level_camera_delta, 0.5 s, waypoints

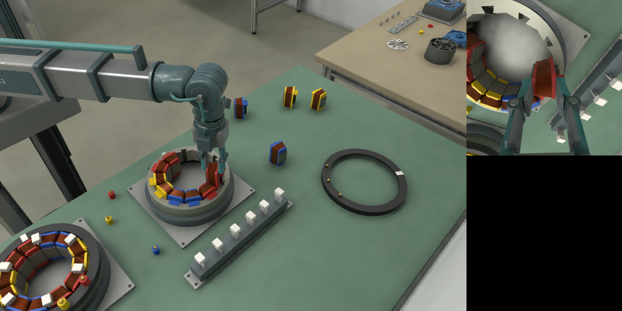R -56 636 571, 0 100 0, 96 0 -29, 29. Base. Camera 767, -1 73 69, 100 1 0

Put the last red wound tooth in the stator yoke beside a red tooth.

R500524500500500500472 B500500500
